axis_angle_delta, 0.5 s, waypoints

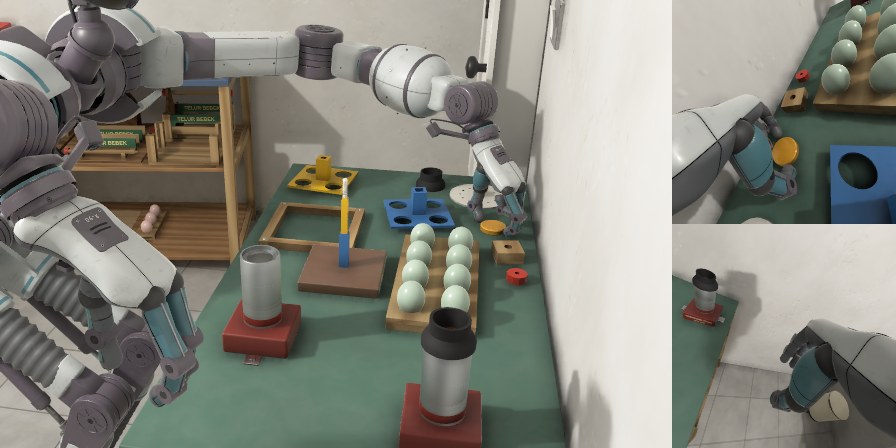R 535 -660 234, 0 0 -100, 94 -34 0, 56, tips 21 20 153, 30 96 155, 6 96 155. L 901 165 10, 0 0 -100, -71 71 0, 36, tips 23 -19 141, 23 -97 143, 9 -55 93. Camera 812 -1173 660, -15 88 -45, 98 18 1

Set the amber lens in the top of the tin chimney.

right position: 0.0 0.0 0.0; gripper: 5.6; thumb: 0.0 0.0 0.0; middle: 0.0 0.0 0.0
left position: -0.1 0.0 -0.3; rotation: 0.09 -0.97 0.24 0.1; gripper: 3.1; thumb: 0.1 -0.4 -0.7; index: 0.1 0.4 -0.7; middle: 0.0 0.0 0.0
